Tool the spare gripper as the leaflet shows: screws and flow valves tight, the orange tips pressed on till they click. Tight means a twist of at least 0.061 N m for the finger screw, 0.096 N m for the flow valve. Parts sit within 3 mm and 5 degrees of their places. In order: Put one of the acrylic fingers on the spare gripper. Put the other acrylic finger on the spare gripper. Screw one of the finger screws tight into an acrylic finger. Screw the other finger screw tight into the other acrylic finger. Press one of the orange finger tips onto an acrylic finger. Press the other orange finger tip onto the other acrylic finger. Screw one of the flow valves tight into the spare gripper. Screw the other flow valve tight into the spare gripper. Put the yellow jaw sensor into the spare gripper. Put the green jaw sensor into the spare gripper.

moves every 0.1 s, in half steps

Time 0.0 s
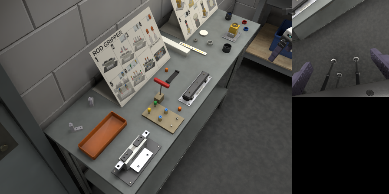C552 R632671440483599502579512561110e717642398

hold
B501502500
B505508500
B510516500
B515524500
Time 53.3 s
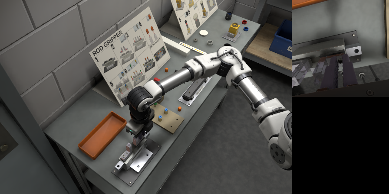C552 R496718375500600500558500581010e573661420

R515498491
R525498486
R512498503
R488500525
R468502529
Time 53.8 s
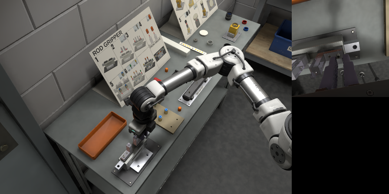C552 R497717375500600499558501582012e575661420

R460502523
R482502497502502500500e483504493
R508500473e494508498
R530498474e510504505
R537498481e523500510
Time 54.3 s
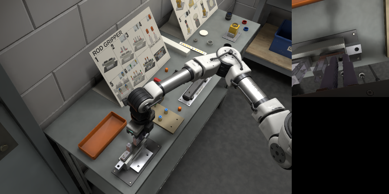C552 R496717374500600501559499581011e573662420

R516500505
R492500527
R470502528
R464502521
R484500497
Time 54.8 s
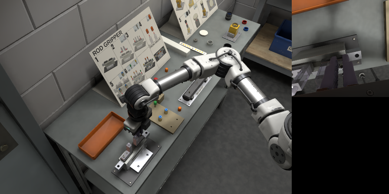C552 R493718377500600500559500581010e573662419

R510500473
R530498474
R537498481
R516500505
R492502527
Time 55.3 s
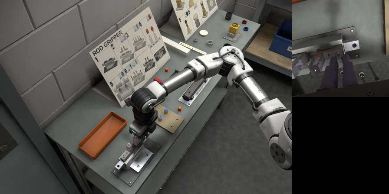C552 R498717374500600499558500581012e575662420

R470502528
R464502521
R482500497
R508500475
R530498474
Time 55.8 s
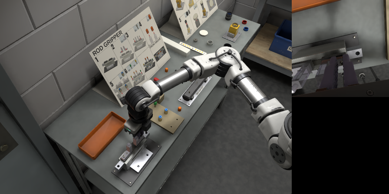C552 R494718376500600500559499581012e572662419

R537498481
R516500505
R492500527
R470502526
R464502521
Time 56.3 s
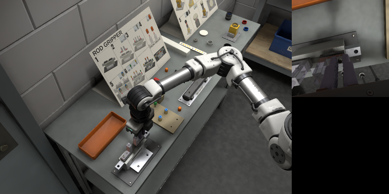C552 R495717376500600500558500581011e574662420

R482502497
R508500473
R530498474
R537498481
R516498505
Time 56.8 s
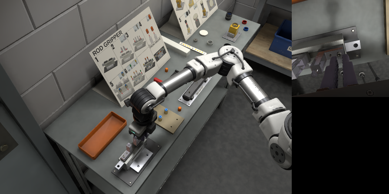C552 R499717373500600500558500581010e574661420

R490500527e506508504
R470502528e490510497
R464502521
R484502497
R508500473
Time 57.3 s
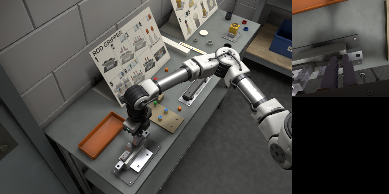C552 R494718376501600500559500581011e572662419

R530498474
R537498481
R516498505
R492500527
R470502528
